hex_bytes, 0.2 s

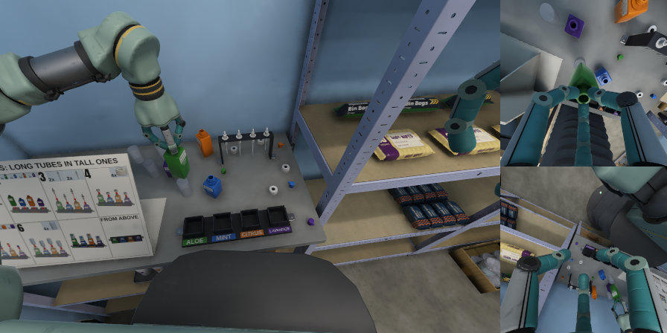R 227 128 117, 0 100 0, -100 0 -5, 45, tips 0 -31 147, 26 15 146, -26 15 146. L -207 359 382, -1 100 2, 51 -1 86, 16, tips 0 16 145, 14 -8 145, -14 -8 145. Base. Camera 1443, 0 76 65, 100 0 0

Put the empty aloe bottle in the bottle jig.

800800800800800800AEC80080080080080080080080080061A6E6836803806BE4FD6800800800800800800800800800800800800
